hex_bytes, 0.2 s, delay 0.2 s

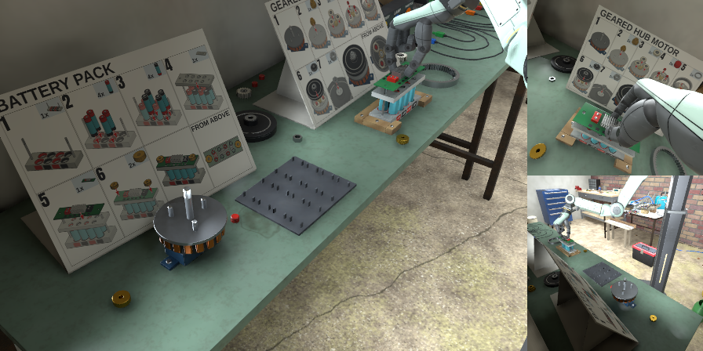R 315 526 1124, -13 98 -16, -76 0 65, 9, tips 20 36 149, 21 74 150, 8 54 75, -14 52 67. Base. Camera 642, -1 60 80, 100 1 0

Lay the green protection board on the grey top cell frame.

7F47FF836800800800FFF800800800800800800800800800800800800800800800
